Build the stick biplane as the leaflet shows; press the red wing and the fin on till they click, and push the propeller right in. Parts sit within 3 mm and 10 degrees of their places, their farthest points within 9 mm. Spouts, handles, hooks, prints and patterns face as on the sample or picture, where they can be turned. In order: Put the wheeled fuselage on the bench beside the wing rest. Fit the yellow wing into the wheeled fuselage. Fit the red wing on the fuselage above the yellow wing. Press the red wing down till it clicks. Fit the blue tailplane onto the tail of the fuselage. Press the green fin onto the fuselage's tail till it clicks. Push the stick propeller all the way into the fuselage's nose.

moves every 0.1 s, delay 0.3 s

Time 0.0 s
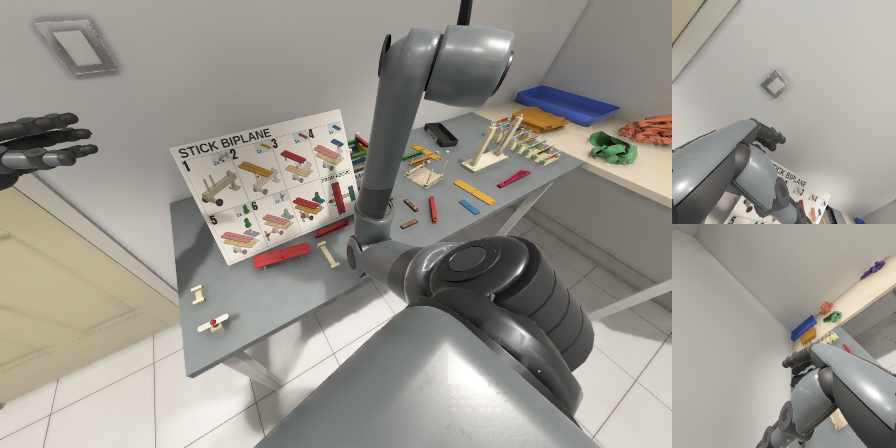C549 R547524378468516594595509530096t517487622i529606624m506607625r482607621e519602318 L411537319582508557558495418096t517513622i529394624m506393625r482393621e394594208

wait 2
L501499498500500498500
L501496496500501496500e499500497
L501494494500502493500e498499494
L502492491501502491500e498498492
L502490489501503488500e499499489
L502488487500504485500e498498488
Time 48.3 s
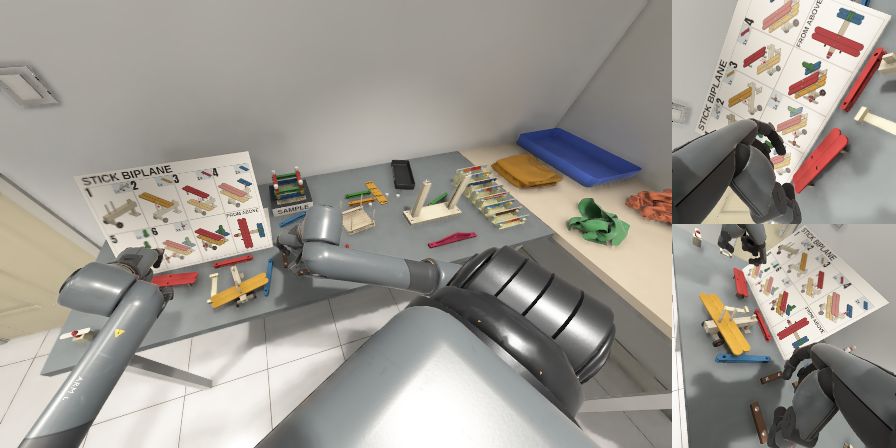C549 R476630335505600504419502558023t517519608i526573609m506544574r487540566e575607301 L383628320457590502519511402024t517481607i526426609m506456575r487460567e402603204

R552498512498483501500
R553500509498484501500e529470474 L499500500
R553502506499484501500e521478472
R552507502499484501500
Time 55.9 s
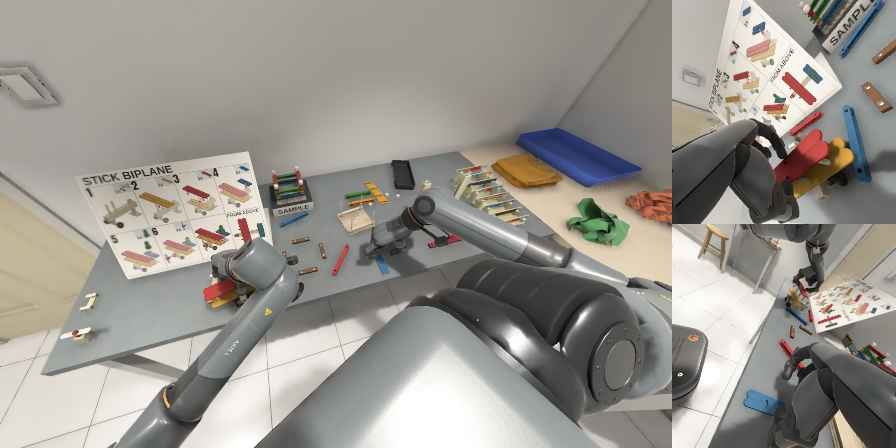C549 R534640343500600500400500495023t517519608i526573609m506544574r487540566e609579276 L436628315466592480564507423017t517477608i526432610m506455563r486457556e426612230

L500502499500499500500
L501503500
L501504500
L500505500
L499506500
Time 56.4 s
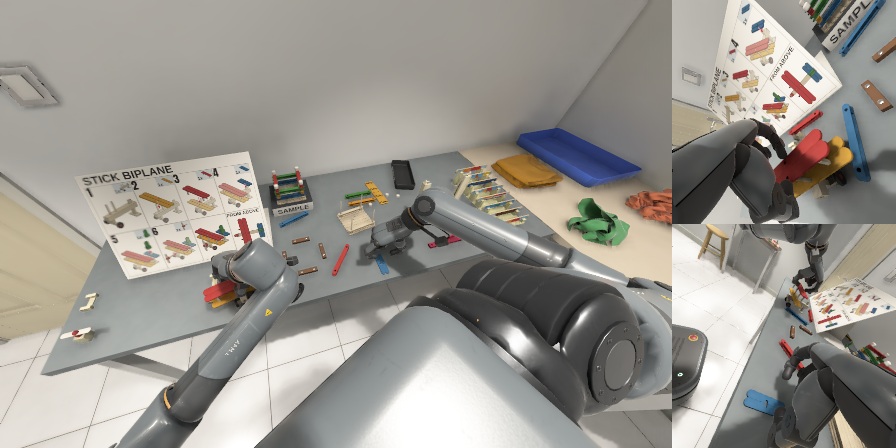C549 R534640343500600500400500495023t517519608i526573609m506544574r487540566e609579276 L435629315466592480564507424017t517477608i526432610m506455563r486457556e426612230

L499507500
L499507499501500501500
L499508499t501491497
L499510499t502489497i499512495
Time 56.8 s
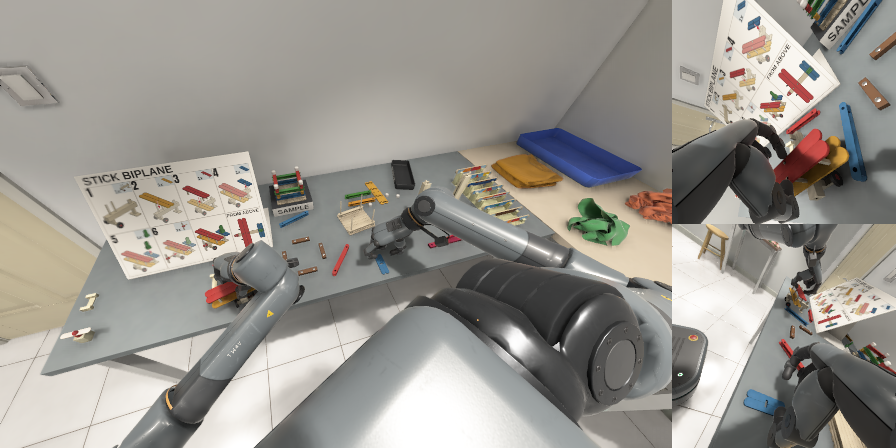C549 R534640343500600500400500495023t517519608i526573609m506544574r487540566e609579276 L436632315466592479565507424017t517477608i526432610m506455563r486457556e427613229

L499510499t503488496i499514494
Lt504486496i499516493
Lt505485495i499516493
Lt506483495i499518492
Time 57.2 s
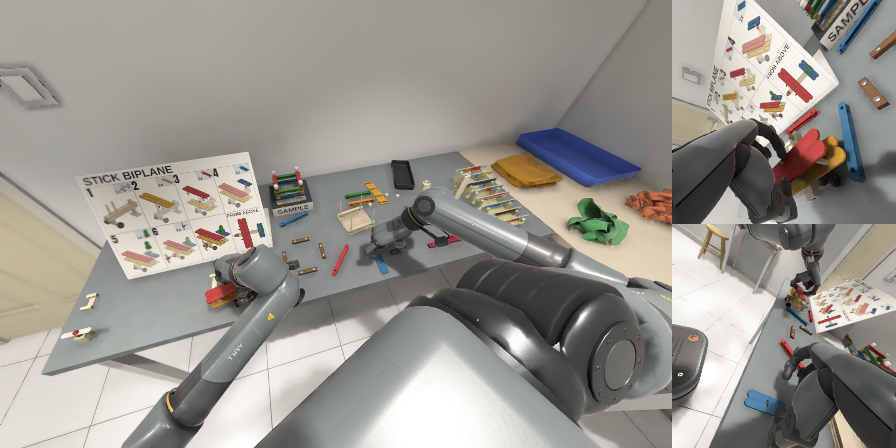C549 R534640343500600500400500495023t517519608i526573609m506544574r487540566e609579276 L435633315465592481565509424017t515477607i526432609m506455563r486457556e426613229

L498506499499500500500
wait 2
L498508499
L498509499
L497510499
L497511499
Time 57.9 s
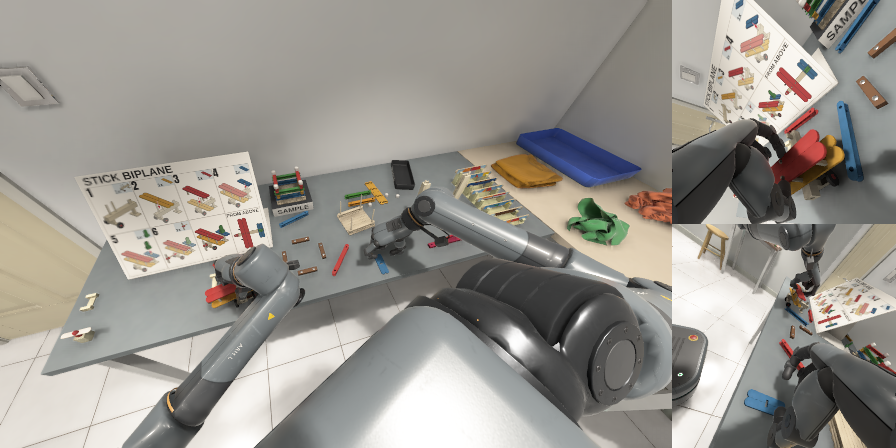C549 R534640343500600500400500495023t517519608i526573609m506544574r487540566e609579276 L435633315466592480565508424016t514476607i526432609m506455563r486457556e427613229

Lt505484495
hold
Lt503485495
hold
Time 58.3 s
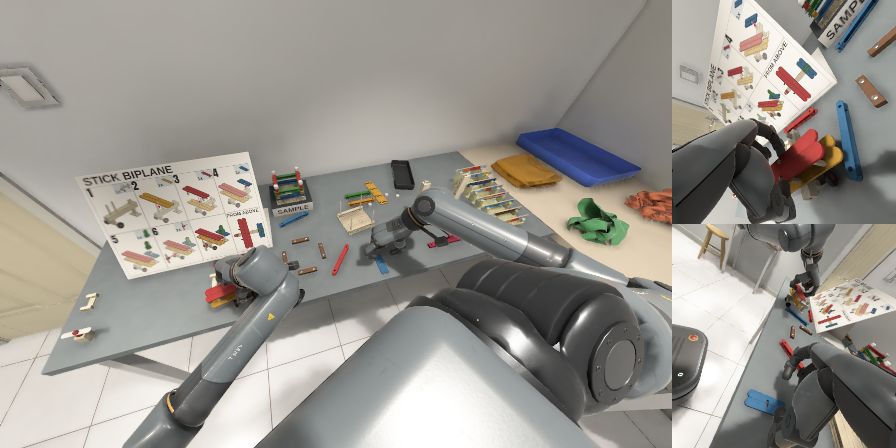C549 R534640343500600500400500495023t517519608i526573609m506544574r487540566e609579276 L435635315466592480565508424013t515475607i526435608m506455563r486457556e427613228

hold
hold
R496498499501498499500t501503500i500498500
R492496497503496497500t500505500i499495500
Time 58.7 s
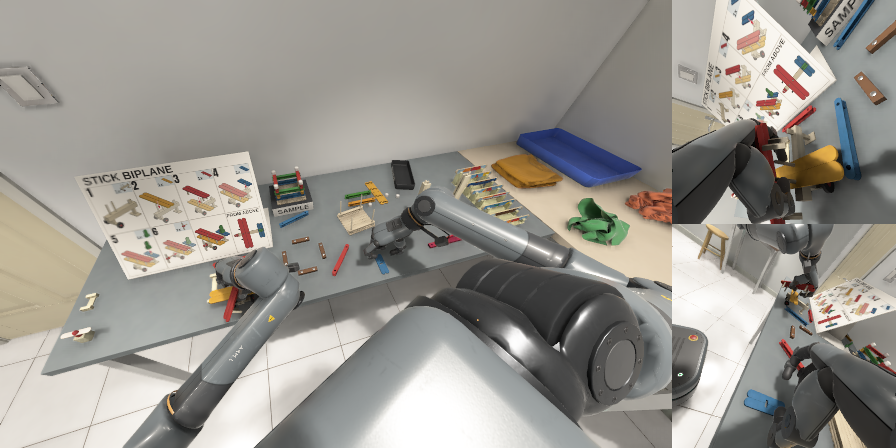C549 R534640343500600500400500495023t517519608i526573609m506544574r487540566e609579276 L435635315466592480565508424010t514472608i525437608m506455563r486457556e427614228

R486492494505495495500t500502500i500499500
R481488492507494493500t500503499i500497499m500500499r500500499
R479486495509494490500t500502500i500498500m500500501r500500501
R480487499511496489500t500499500i500498500m500500501r500499500
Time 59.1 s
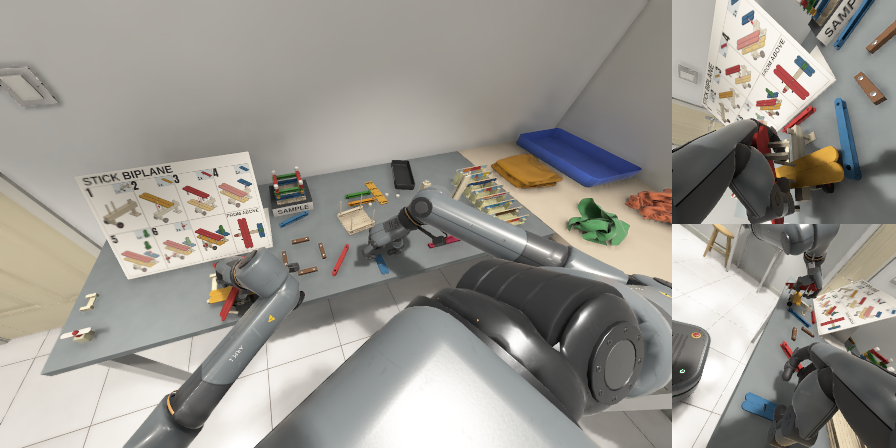C549 R532639342503600503400503492018t517522608i526570609m506544574r487540566e609578277 L435635314465592480565508424010t514472608i525437608m506455563r486457556e427614228

R484489505512500489500t500499500i500499501m500500501r500500501
R489492510512504489500t500500499i500499500
R493495516513507490500t501504499i500497499m500500498r500501498
R495497518514509492500t500501500i500499500m500500499r500500499
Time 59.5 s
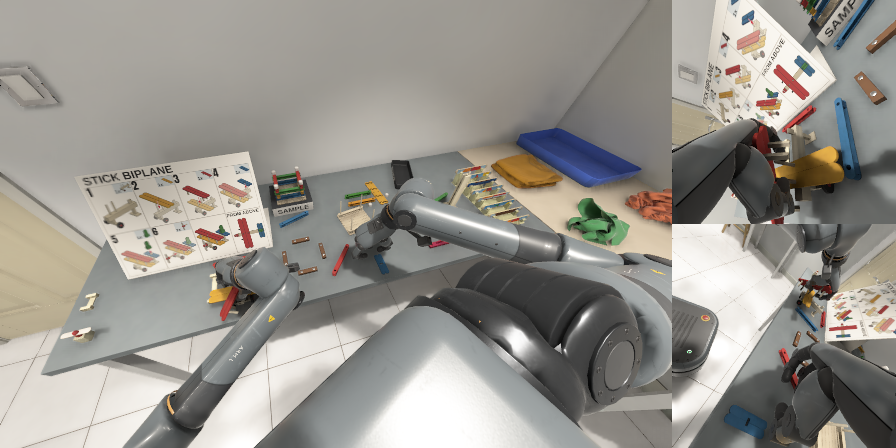C549 R525633341517597518403519487016t517523608i526568609m506544575r487540567e609574283 L435635314465592480565508424010t514472608i525437608m506455563r486457556e427614228

R494497517514509493500i500501501m500500501r500499500 Lt504486493i499513494
R492496516515509494500i500502501m500500501r500500501
R492495513516509495500r500500501
R492495510516509496500e491519506
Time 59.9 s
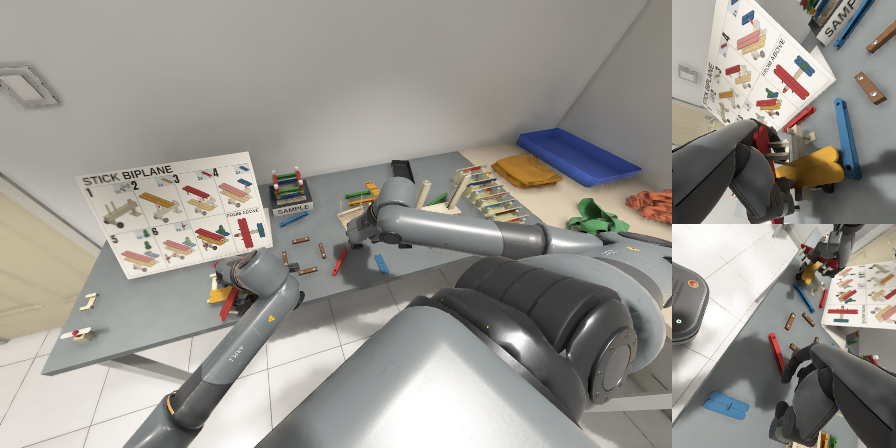C549 R522631348533589533406534503014t518525607i526566608m506544574r487540566e607571292 L435635314465592480565508424010t514472608i525437608m506455563r486457556e427614228

R492493508517509497500e488536496
R493492505517508498500e488535493
R494490501517508499500e490522496
R494489499518508500500
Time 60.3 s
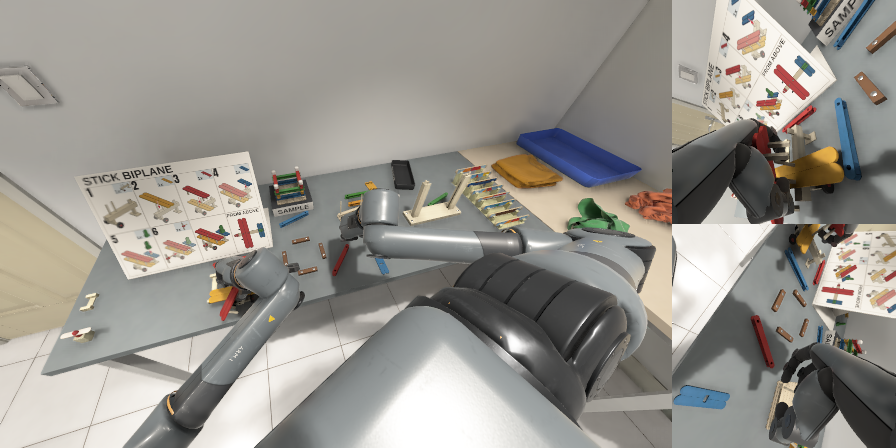C549 R519628353544577546410538524015t517524607i526568609m506544575r487540567e604575297 L435635315465592480565508424009t514472607i525437608m506455563r486457556e427614228

R494488497518508501500
R496488495517507501500
R499490495517508500500
R502493495517509500500
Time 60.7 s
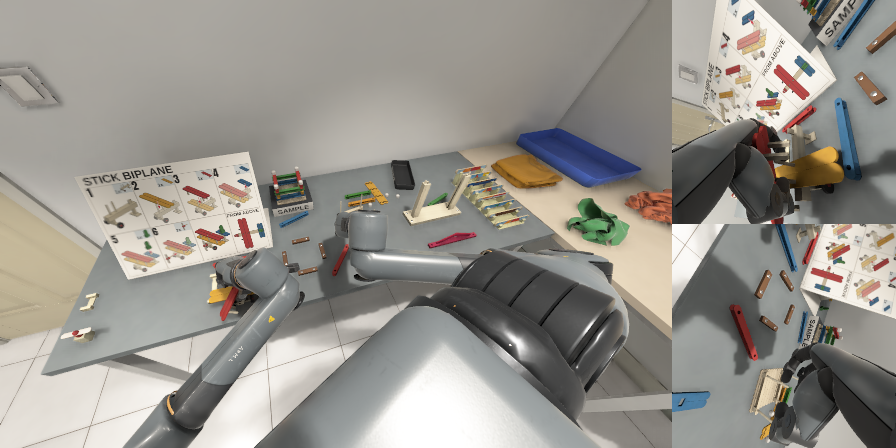C549 R517624354551563559415529543015t517524607i526568609m506544575r487540567e599586295 L435636315465592480565508424009t514472607i525437608m506455563r486457556e427614228

R504497496517509500500
R506500496516509499500
R506503495516509499500
R505505493517508499500
